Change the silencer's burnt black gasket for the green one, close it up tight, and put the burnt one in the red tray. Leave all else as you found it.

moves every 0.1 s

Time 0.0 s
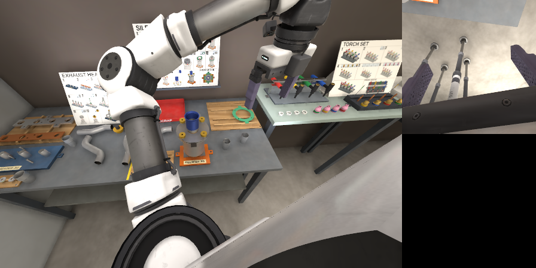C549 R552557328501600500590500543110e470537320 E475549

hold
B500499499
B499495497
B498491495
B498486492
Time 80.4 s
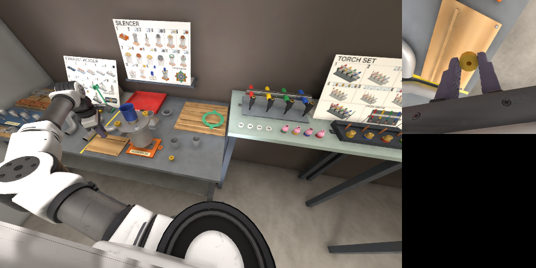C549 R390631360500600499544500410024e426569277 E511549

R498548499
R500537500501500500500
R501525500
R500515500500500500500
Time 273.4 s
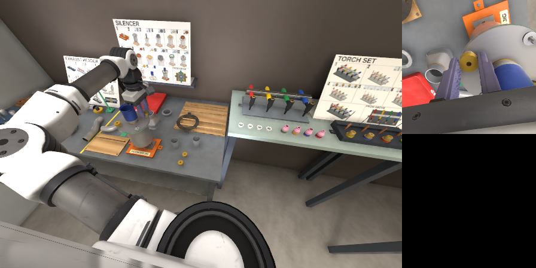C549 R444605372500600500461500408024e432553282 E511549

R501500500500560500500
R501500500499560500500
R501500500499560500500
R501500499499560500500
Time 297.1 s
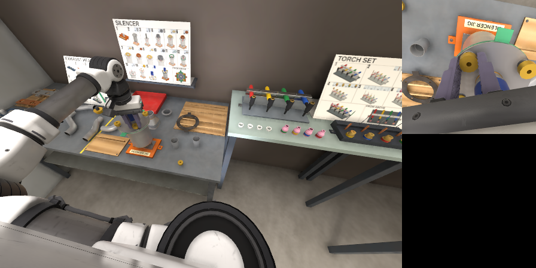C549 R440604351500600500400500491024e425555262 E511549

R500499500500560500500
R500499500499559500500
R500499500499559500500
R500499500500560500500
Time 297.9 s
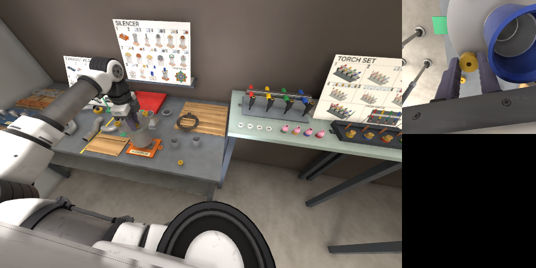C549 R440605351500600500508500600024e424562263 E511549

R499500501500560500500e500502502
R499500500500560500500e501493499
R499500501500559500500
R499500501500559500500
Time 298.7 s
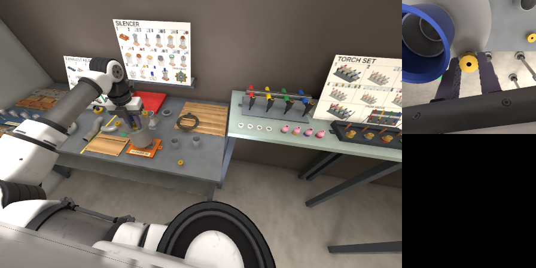C549 R440605351500600500600500500024e423565264 E511549

hold
hold
hold
hold
R500500500500498500500
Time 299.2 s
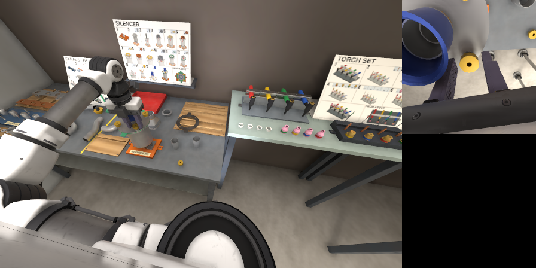C549 R440605351500600500600500497035e423566264 E511549

R501496499500488500500
R501492497500475500500
R502491496500459500500
R502494496500447500500
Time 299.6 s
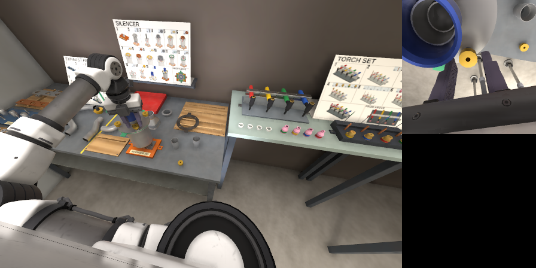C549 R440602350500600500595500532035e423563263 E511549

R502498498500442500500
R500500499500441500500
R500500500500441500500e504484497
R500499500500440500500
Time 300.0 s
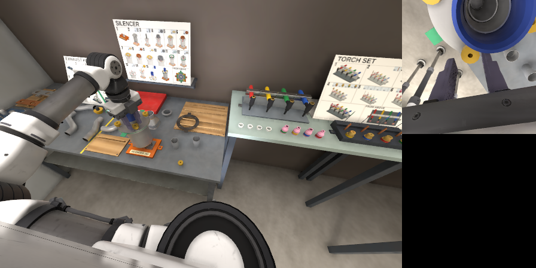C549 R440602349500600500548500588035e425557261 E511549

R500500500500440500500
R500500500500441500500
R500500500500441500500
R500500500500440500500
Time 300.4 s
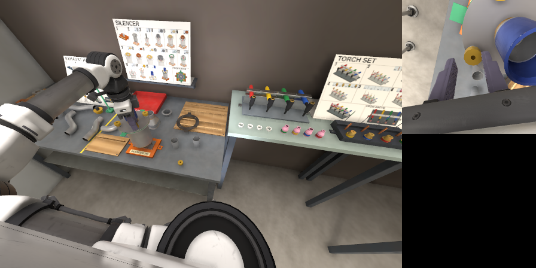C549 R441601350500600500454500589035e426550261 E511549

R500500499500440500500e502493498
R499500500501441501500e500498499
R500500500500441501500e499502500
R500500500500441500500e499503500
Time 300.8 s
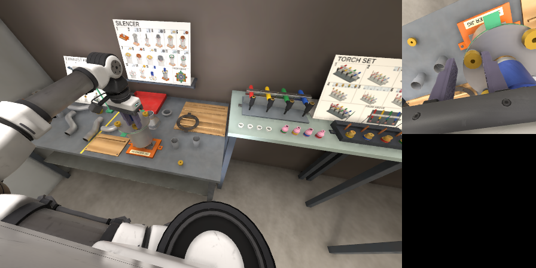C549 R440601350500600500402500522035e427549260 E511549

R500500500500440500500
R499500500500440500500e500500500
R499502501500441500500e499503501
R498505503501443500500
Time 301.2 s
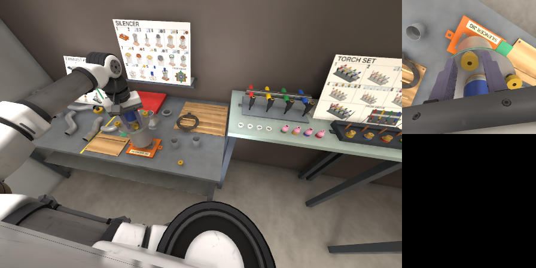C549 R440602350500600500420500440035e427549261 E511549

R498507504500453501500e498507503
R498508503500465501465e497511504
R499507503500481500500
hold
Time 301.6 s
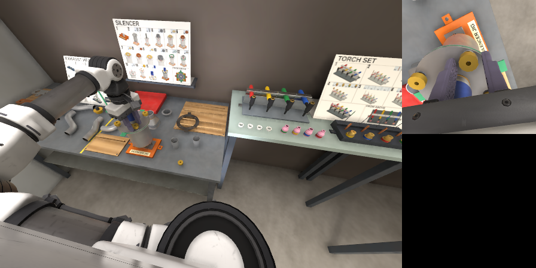C549 R439604351500600500462500408035e427551261 E511549

hold
hold
hold
hold
hold
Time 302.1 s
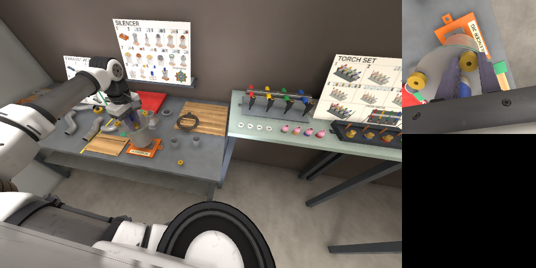C549 R439604351500600500462500407024e426551262 E511549

R500500500500512500500
R500500500500526500500
R500500500500541500500
R500500500500553500500
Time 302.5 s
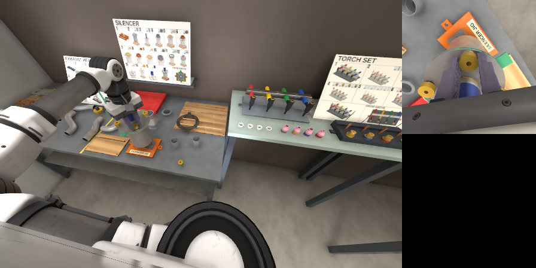C549 R439604351500600500440500420024e426553262 E511549

R500500500500558500500
R500500500500559500500
R500500500500559500500
R500500500500560500500
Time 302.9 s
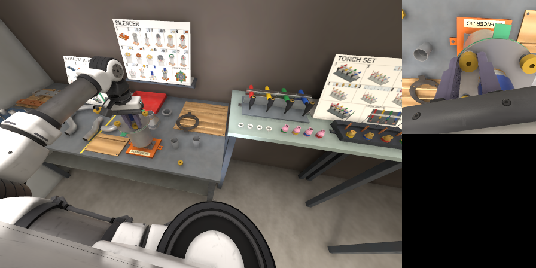C549 R440604351500600500400500502024e424558262 E511549

R500500500499560500500
R500500500499559500500
R500500500500559500500e499504501
R500500500500560499500e500498499
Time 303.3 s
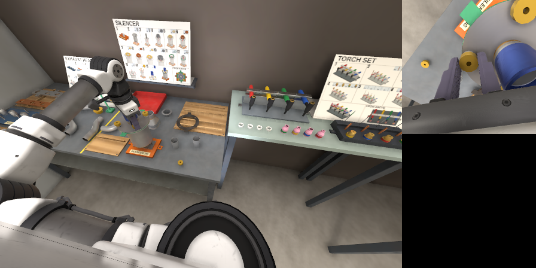C549 R440605351500600500437500578024e424562263 E511549

R500500500500560499500
R499500500499559500500
R499500500499559500500e500501501
R499500500500559500500e501493498
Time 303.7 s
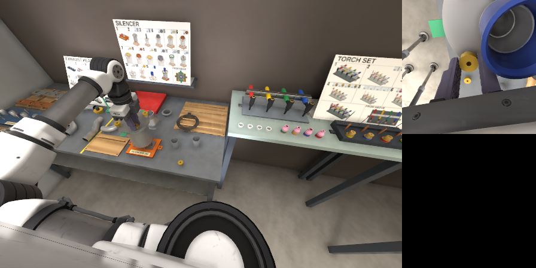C549 R440605351500600500519500598024e423563263 E511549

R499500501500560500500
R499500501500560500500
R499500501500559500500
R500500501500557500500
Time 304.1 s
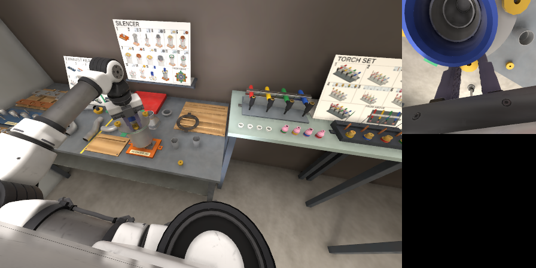C549 R440605351500600500587500549024e423564263 E511549

R500500501500548500500
R500500501500535500510
R500500501500519500500
hold
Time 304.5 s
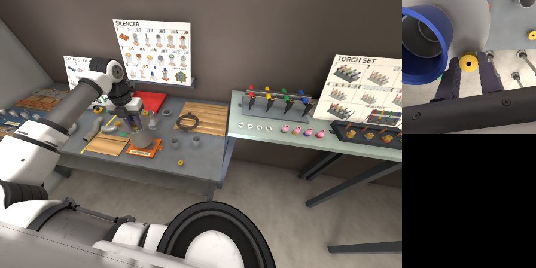C549 R440605351500600500600500500024e423567264 E511549

hold
R500500501
hold
R500499500500498500500
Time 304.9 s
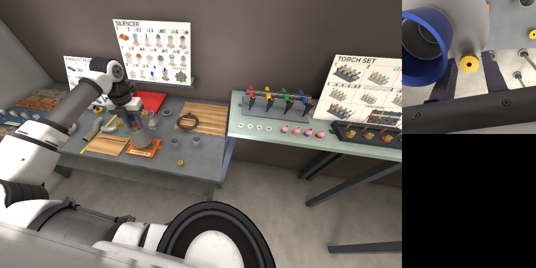C549 R439605351500600500600500498034e423567264 E511549

R501495499500488500500
R502491498500475500500e502485496
R502492496500459500500e504472491
R502495496500447501500e505472491
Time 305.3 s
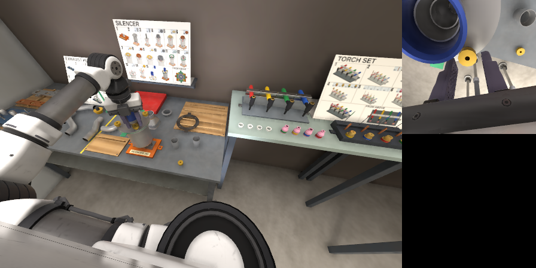C549 R440602350500600500591500541034e424560263 E511549

R501497497500442500500e504480494
R501499500500441500500
R500500500500440500500e502492498
R500500500501440500500
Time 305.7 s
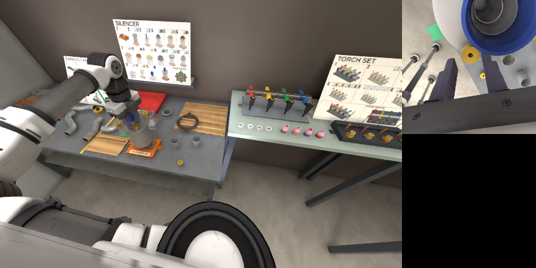C549 R441602350500600500527500596034e425553261 E511549

R500500500501441500500
R500500500500441500500
R500500499500441500500
R499500500500440500500e503492499
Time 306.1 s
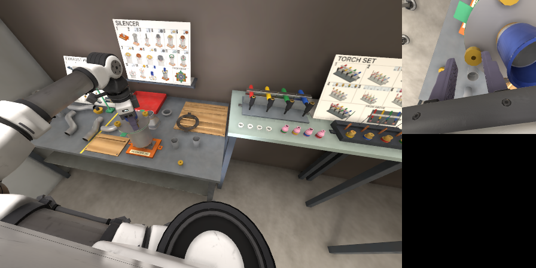C549 R441601349500600500445500583034e427548260 E511549

R500500500500440500500e499503501
R500500500500441500500e498505500
R500500500500441500500e499502500
R500500500500440501500e499502500
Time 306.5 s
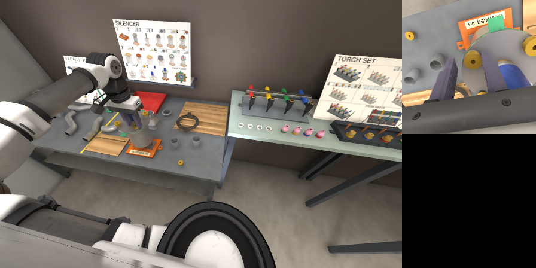C549 R441601349500600500402500522034e427549260 E511549

R500500500500440501500
R500501500500441500500e500501500
R499502501501441500500e500502501
R498504503500443500500
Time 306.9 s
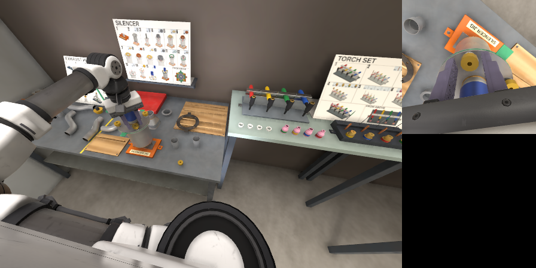C549 R440602350500600500427500432034e427549260 E511549

R497507504500453500500e498506504
R498509503500465500465e496512504
R499507502500481500500e498507503
Re500501501
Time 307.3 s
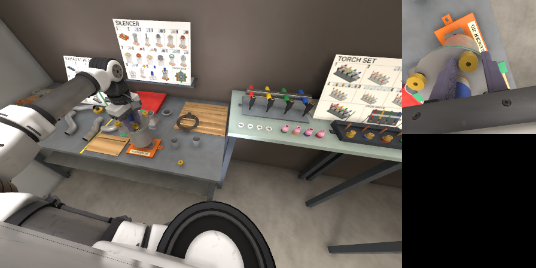C549 R439605351500600500462500408034e426551261 E511549

hold
hold
hold
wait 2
R500500500500512500500
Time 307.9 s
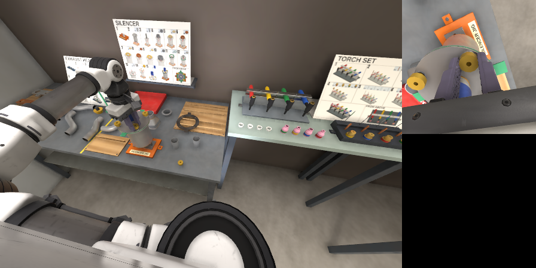C549 R439605351500600500462500408024e426551262 E511549

R500500500500526500500
R500500500500541500500
R500500500500552500500
R500500500500558500500
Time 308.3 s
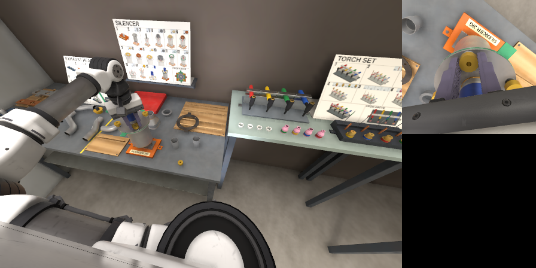C549 R439605351500600500413500450024e425555262 E511549

R500500500500560500500
R500500500500560500500
R500500500500559500500
R500500500500559500500
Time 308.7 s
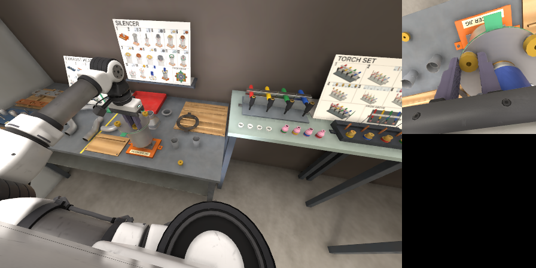C549 R440605351500600500406500534024e424560263 E511549

R500500500500560500500
R500500500499560500500e499506502
R500500500499559500500e501496500
R500500500499559500500
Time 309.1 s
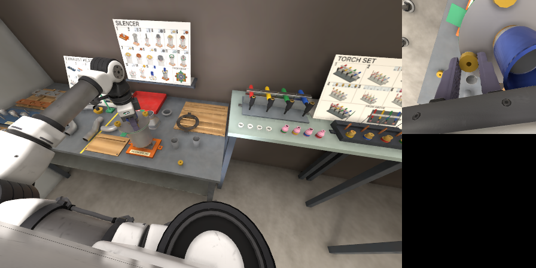C549 R440605351500600500466500594024e424562263 E511549

R500500500499559500500
R500500500499560500500e500500501
R500500500499560500500e501493499
R500500500499559500500
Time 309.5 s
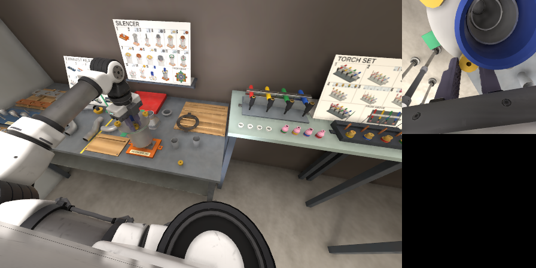C549 R440605351500600501550500587024e424562263 E511549

R500500500499559500500
R500500501499560500500
R500500501499558500500
R500500501500547500500
